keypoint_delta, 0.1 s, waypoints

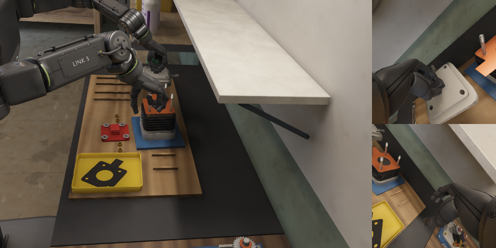R -55 467 788, 0 100 0, 91 0 41, 47, tips 13 10 104, 20 68 106, 6 69 105, -8 34 55, -18 33 50. L -57 564 1252, 0 100 0, -98 0 -19, 14, tips 11 -24 104, 18 -50 106, 5 -51 105, -9 -36 47, -18 -35 43. Base. Camera 751, 5 54 84, 100 -10 0

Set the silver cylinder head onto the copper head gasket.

R499500500497499498505499501t500499500i500501500r500500500l500500499 L502429465513500502486500497t505472488i499517493m499513493r500500500l500500500 B500500500
